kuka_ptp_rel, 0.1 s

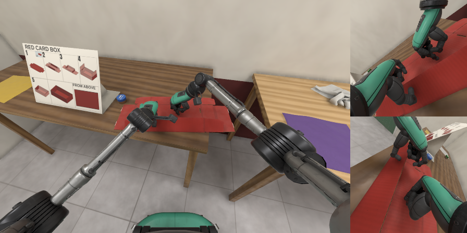R joints 60 11 -46 55 70 -71 -56, 588 -17 816, 0 -2 -100, 18 98 -2, 0, tips 21 44 80, 18 45 124, 6 43 75, -10 40 66, -23 39 60. L joints 25 24 -38 109 -5 -68 46, 543 92 837, 27 0 -96, -96 0 -27, 26, tips 17 -18 106, 16 -77 107, 6 -43 74, -10 -40 66, -22 -39 60. Torso joints 256. Base. Head 0 42. Camera 127 -1 1307, 67 0 -75, 0 -100 0

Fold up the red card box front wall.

L: PTP_REL {A1 -1.31, A2 0.81, A3 -0.26, A4 1.93, A5 -2.16, A6 0.56, A7 1.10}
L: GRIP(27.1)
